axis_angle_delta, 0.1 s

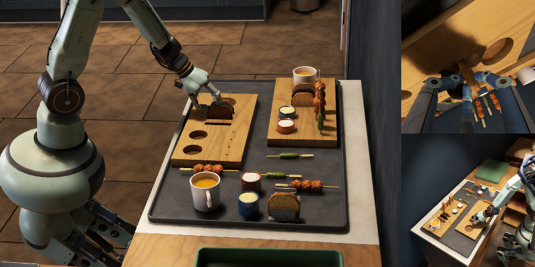R 395 218 872, 57 8 -82, 69 49 53, 16, tips 0 -15 145, 19 10 147, -11 4 144. Base. Camera 717 -1623 1837, -18 85 -50, 98 16 -7

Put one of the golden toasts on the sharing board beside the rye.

position: 0.0 0.0 0.0; gripper: 2.9; thumb: 0.0 -0.6 0.1; index: 0.3 0.2 0.0; middle: -0.8 0.6 0.2
base: 0.0 0.0 0.0
